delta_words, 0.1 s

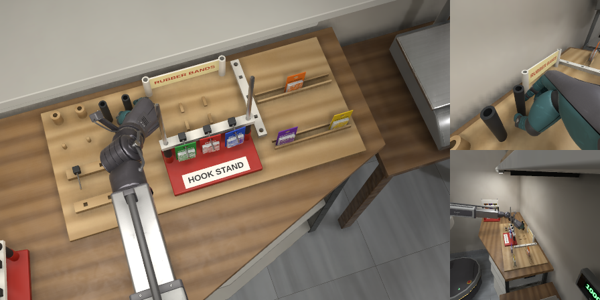R -222 1270 608, -44 77 47, 73 1 68, 14, tips 15 25 122, 15 70 123, 6 37 86, -9 31 78, -18 32 70. Camera 1324, 1 93 37, 100 -1 0

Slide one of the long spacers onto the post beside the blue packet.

R left 1 down 4 away 3 close 1t500500501i500500500m500499499r500500499l500500500
